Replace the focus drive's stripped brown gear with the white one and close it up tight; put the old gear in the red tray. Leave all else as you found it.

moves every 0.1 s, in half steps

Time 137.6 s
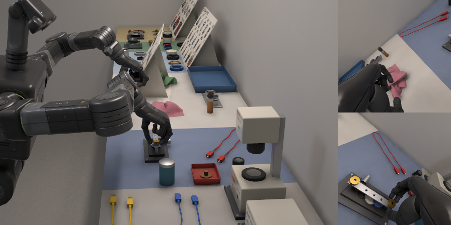C522 R489668613500600500600500506026t515524624i524566625m506565625r490542558l478541552e462613532 L465653700500600500400500493022t516479607i516427608m506457574r490460566l479461559e386624753

Rt500490500i499513500m500515500r500498507l501498506
R496498502t500495500l500499503
R486496519m500502500r499501503l500500503
R475494534r500500502l500500502
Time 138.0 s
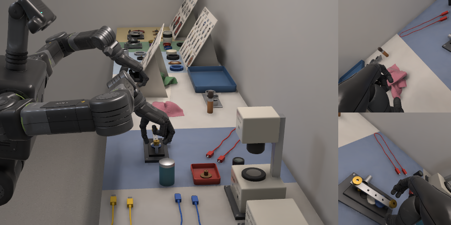C522 R488668615500600500600500507044t515517624i524576625m506576625r490541563l478540557e463613533 L465653700500600500400500493022t516479607i516427608m506457574r490460566l479461559e386624753

R465494531r500500502
R463496509r500499502
R471498484l500500501
R483498467
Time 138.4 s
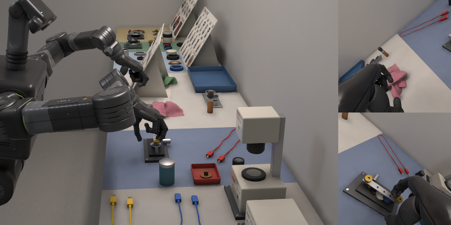C522 R482668617500600500600500507047t515517624i523576625m508581626r490541566l478540559e464612536 L465653700500600500400500493022t516479607i516427608m506457574r490460566l479461559e386624753

R494500456
R498502450m498492499l501499501
R498502450m497488499
R500500454m498488498
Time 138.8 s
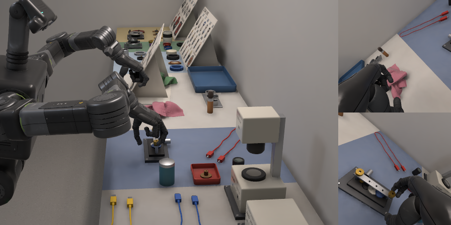C522 R483668609500600500600500507049t515517624i525586626m506576625r490540566l479539560e461613529 L465653700500600500400500493022t516479607i516427608m506457574r490460566l479461559e386624753

R515500469i497489499m500496499
R528500496i498488499m501501500
R524500542i500495500m501503501
R505500578i500501500
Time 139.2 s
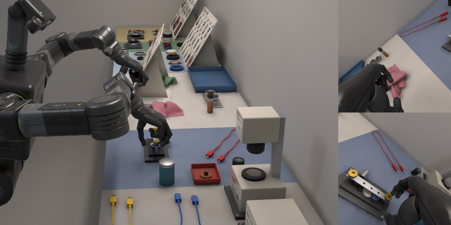C522 R486668611500600500600500507042t515517624i523574625m506575625r490540566l479539560e461613528 L465653700500600500400500493022t516479607i516427608m506457574r490460566l479461559e386624753

R480498568
R466496529i500502500
R471496486e495490492
R485496465
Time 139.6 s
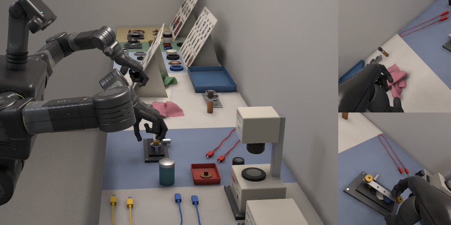C522 R482668617500600500600500507046t515517624i523576625m508581626r490540566l479539560e464612536 L465653700500600500400500493022t516479607i516427608m506457574r490460566l479461559e386624753

R496500454
R498502450m498492498
R498500452m497488498
R500500454m498488498
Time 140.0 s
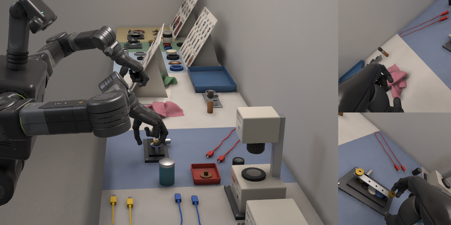C522 R483668609500600500600500507048t515517624i525585626m506575625r490540566l479539560e461612529 L465653700500600500400500493022t516479607i516427608m506457574r490460566l479461559e386624753

R513500469i498489499m500497499
R526500496i499489499m501501500
R524500542i500496500m501503501
R505500578i500501501
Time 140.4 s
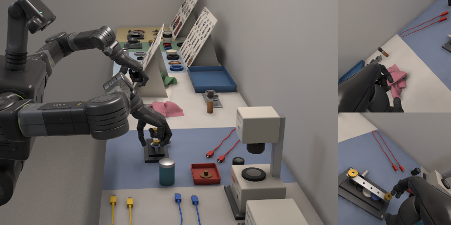C522 R486668611500600500600500507042t515517624i524574625m506575625r490540566l479539560e461613528 L465653700500600500400500493022t516479607i516427608m506457574r490460566l479461559e386624753

R480498570
R467496531i500502500m500501500
R471496486
R485498465
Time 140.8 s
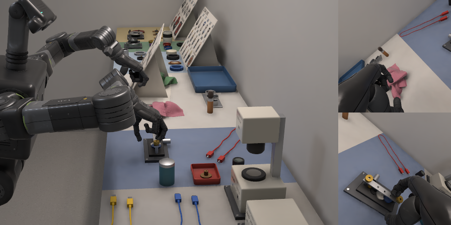C522 R482668617500600500600500507046t515517624i524576625m508581626r490540566l479539560e464612536 L465653700500600500400500493022t516479607i516427608m506457574r490460566l479461559e386624753

R496500454
R500500450m498492499
R498500450m497488498
R500500454m498488498
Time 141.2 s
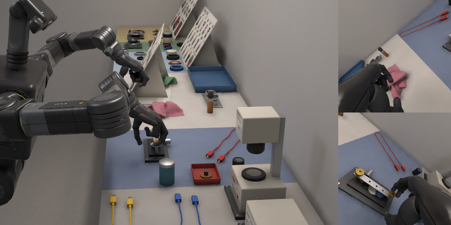C522 R483668611500600500600500508049t515517624i526585626m506578625r490540566l479539560e461613529 L465653700500600500400500493022t516479607i516427608m506457574r490460566l479461559e386624753

R513500469i497490500m499496499
R528500494i498488499m501501500
R524498542i499495500m501503501
R507500578i501500500e531492580
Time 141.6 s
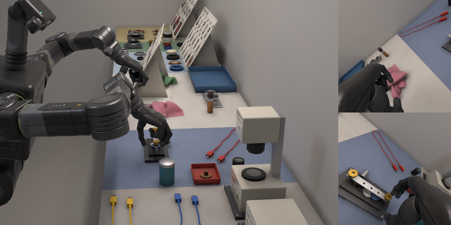C522 R486668611500600500600500507043t515517624i523574625m506576625r490540566l479539560e461613528 L465653700500600500400500493022t516479607i516427608m506457574r490460566l479461559e386624753

R480498568i501502500e524488570
R466498529
R471496486i500501500
R485498465
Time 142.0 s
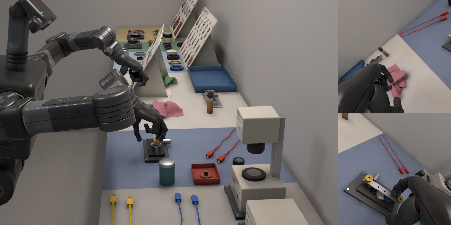C522 R482668617500600500600500507046t515517624i524576625m508581626r490540566l479539560e464612536 L465653700500600500400500493022t516479607i516427608m506457574r490460566l479461559e386624753

R496500454
R498500450m498492498
R498500452m497488498
R500500454m498488498
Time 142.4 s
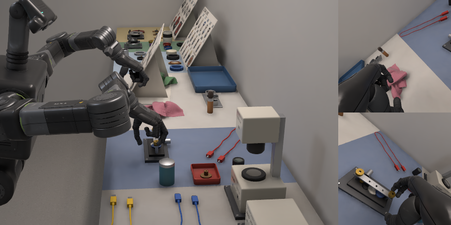C522 R483668610500600500600500507048t515517624i526585626m506576625r490540566l479539560e461612529 L465653700500600500400500493022t516479607i516427608m506457574r490460566l479461559e386624753

R513500469i496490499m500496499
R526500494i497489499m501501500
R524498542i499495500m501503501
R509498578i501500501
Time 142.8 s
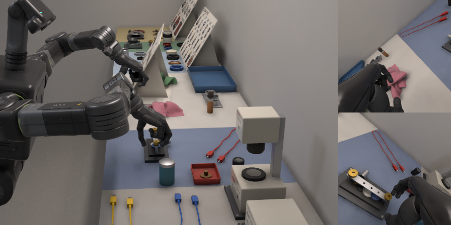C522 R486668609500600500600500507042t515517624i523574625m506575625r490540566l479539560e461613528 L465653700500600500400500493022t516479607i516427608m506457574r490460566l479461559e386624753

R496498571i501502500
Ri501502500m500501500
hold
hold
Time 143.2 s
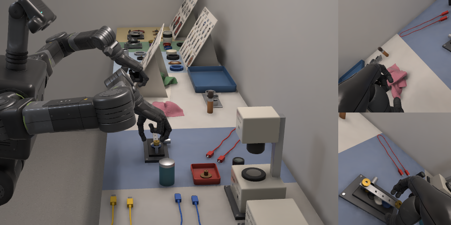C522 R486668618500600500600500507044t515517624i524576625m506576625r490540566l479539560e464613537 L465653700500600500400500493022t516479607i516427608m506457574r490460566l479461559e386624753

hold
hold
R484498499
R469498495
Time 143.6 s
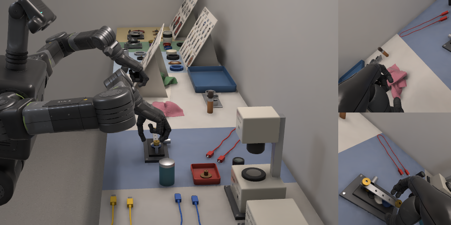C522 R485668618500600500600500507044t515517624i524576625m506576625r490540566l479539560e464613537 L465653700500600500400500493022t516479607i516427608m506457574r490460566l479461559e386624753

R470496482
R483498467
R494498456m499496499
R498500450m498491499
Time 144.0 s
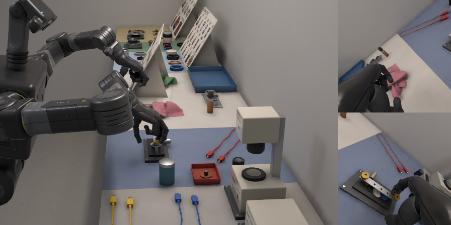C522 R482668614500600500600500508049t515517624i525577625m507586626r490540566l479539560e463613533 L465653700500600500400500493022t516479607i516427608m506457574r490460566l479461559e386624753

R498500450m498487498
R502500454m499487498
R515500469i496489499m500496499
R528498496i497488499m500502500
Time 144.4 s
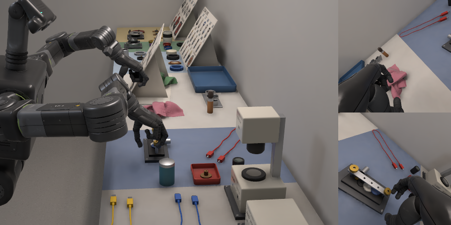C522 R484668607500600500600500507042t515517624i523576625m506573624r490540566l479539560e460613525 L465653700500600500400500493022t516479607i516427608m506457574r490460566l479461559e386624753

R524498542i499496500m500504501e518490545
R505498578i500501500e531490578
R480498570e526492572
R467498531i501502500e511494535
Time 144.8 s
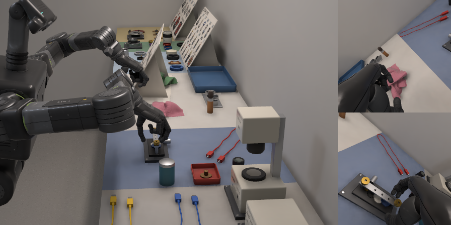C522 R484668618500600500600500507044t515517624i523576625m506576625r490540566l479539560e464612536 L465653700500600499400500493022t516479607i516427608m506457574r490460566l479461559e386624753

R471498486e497498490
R483498465e489498471
R494500454
R498500452m498491498
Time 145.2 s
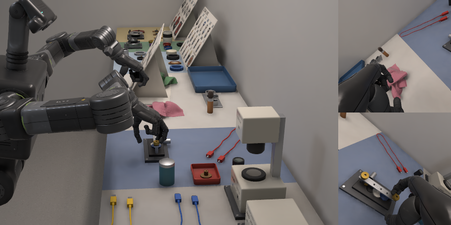C522 R482668613501600500600499507049t515517624i525578625m507585627r490540566l479539560e462612533 L465653700500600500400500493022t516479607i516427608m506457574r490460566l479461559e386624753

R498502452m498487498
R502502454m499488498
R515500469i496489500m500496499
R526498494i497488500m501502500
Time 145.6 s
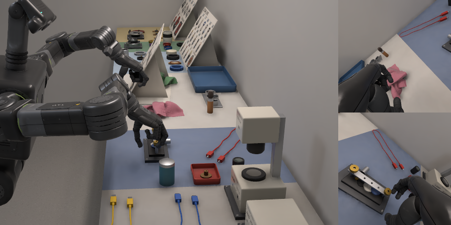C522 R484668607500600500600500507042t515517624i523576625m506573624r490540566l479539560e459613525 L465653700500600500400500493022t516479607i516427608m506457574r490460566l479461559e386624753

R524498542i499495500
R505500578i501500500m500503501
R480498570i501503500
R467498531
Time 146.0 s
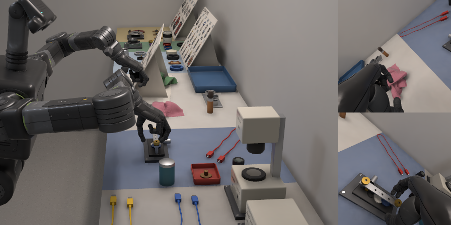C522 R484668618500600500600500507044t515517624i524575625m506576625r490540566l479539560e464612536 L465653700500600499400500493022t516479607i516427608m506457574r490460566l479461559e386624753

R471496486
R485498465
R496498454
R500500450m498492498
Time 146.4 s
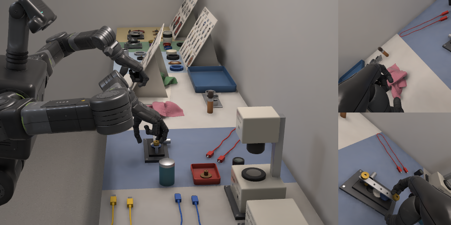C522 R483668614500600500600500508049t515517624i524578626m507585627r490540566l479539560e463612533 L465653700500600500400500493022t516479607i516427608m506457574r490460566l479461559e386624753

R498500450m498488498
R500500454i498495500m499488498
R513500469i497489499m500496499
R528500496i498488499m500501500
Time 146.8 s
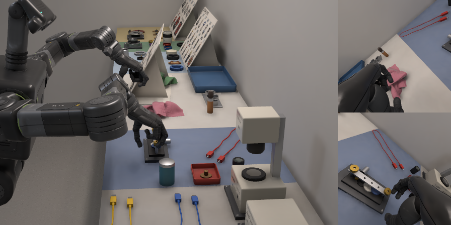C522 R484668607500600500600500507042t515517624i523576625m506573624r490540566l479539560e460613525 L465653700500600500400500493022t516479607i516427608m506457574r490460566l479461559e386624753

R524500542i499495499m500503501
R505500578i500501500m500503501
R480498568
R467496531i501503501
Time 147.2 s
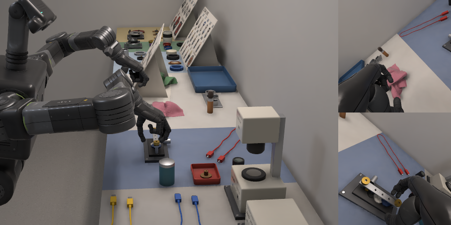C522 R484669618500600500600500507043t515517624i523575625m506576625r490540566l479539560e464613536 L465653700500600499400500493022t516479607i516427608m506457574r490460566l479461559e386624753

R471496486
R485498465
R496500454
R498500450m498491499
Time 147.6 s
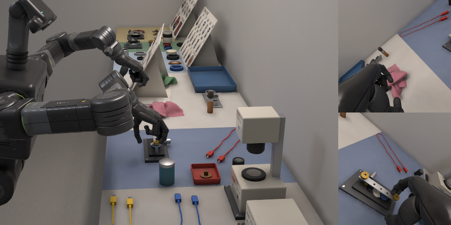C522 R483668613500600500600500507049t515517624i525578626m507585626r490540566l479539560e463613533 L465653700500600500400500493022t516479607i516427608m506457574r490460566l479461559e386624753

R498500452m498488498e482496457
R502500454i498495499m499488498
R515500469i496489499m500496499
R526498494i497488499m501502500
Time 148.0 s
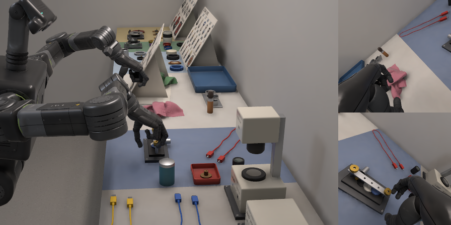C522 R484668607500600500600500507043t515517624i523576625m506573625r490540566l479539560e460613525 L465653700500600500400500493022t516479607i516427608m506457574r490460566l479461559e386624753

R524498542i499495500
R505500578i500501500m500503501
R480498570i501503500
R466498529
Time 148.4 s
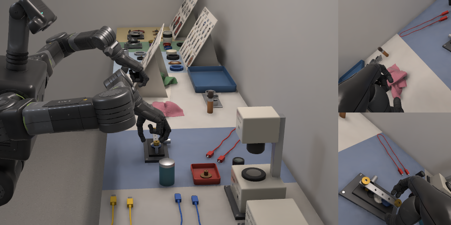C522 R484668618500600500600500507044t515517624i523576625m506577625r490540566l479539560e464612536 L465653700500600499400500493022t516479607i516427608m506457574r490460566l479461559e386624753

R471496486
R485498465
R496500454
R500500450m498492498
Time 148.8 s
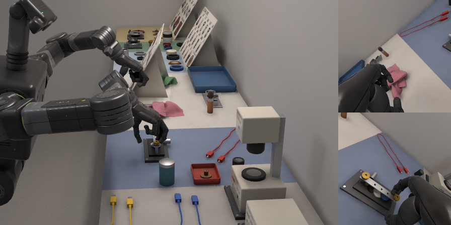C522 R482668614500600500600500508049t515517624i524577625m507586627r490540566l479539560e463612533 L465653700500600500400500493022t516479607i516427608m506457574r490460566l479461559e386624753

R498500448m497488497
R502500454i498498500m499487497
R516502471i496492500m500493499
R530502497i497489500m500501501
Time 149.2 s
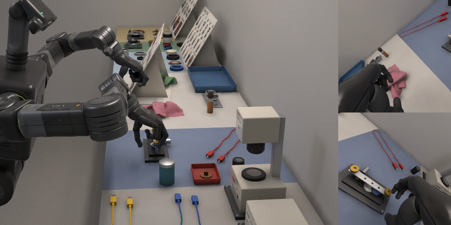C522 R484668607500600500600500507043t515517624i524577625m506573624r490540566l479539560e460613526 L465653699500600500400500493022t516479607i516427608m506457574r490460566l479461559e386624753

R534500519
R522500526i500499500m500503501
R510498517i501501500
Ri501502500
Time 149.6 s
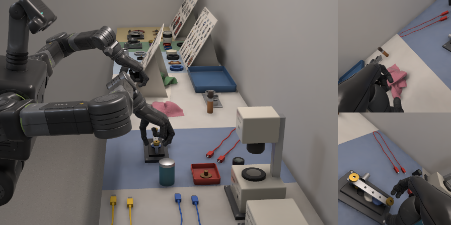C522 R488669611500600500600500507043t515517624i524575625m506576625r490540566l479539560e462614530 L465653700500600500400500493022t516479607i516427608m506457574r490460566l479461559e386624753

hold
R498498498
hold
R500500504500490500500
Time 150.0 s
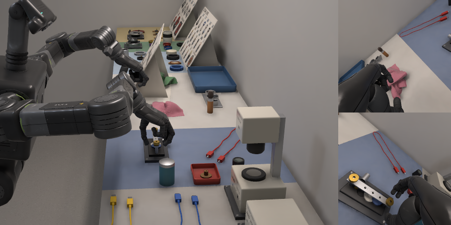C522 R488669611500600500600500507044t515517624i524576625m506576625r490540566l479539560e462614530 L465653700500600500400500493022t516479607i516427608m506457574r490460566l479461559e386624753

R503498510500476500500
R503498512500472500500
hold
hold
